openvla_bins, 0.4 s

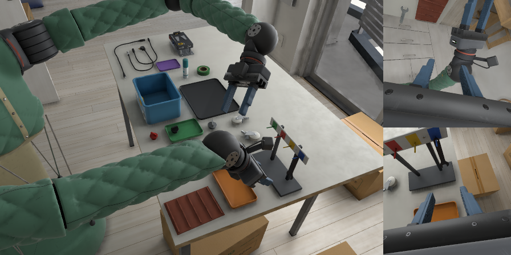R 192 126 788, 62 36 70, 36 66 -66, 51. L 111 -48 748, -37 92 -14, 67 16 -72, 50. Camera 767, 0 -72 -69

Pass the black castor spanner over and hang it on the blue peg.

128 129 127 128 128 128 117 128 128 128 128 128 128 116
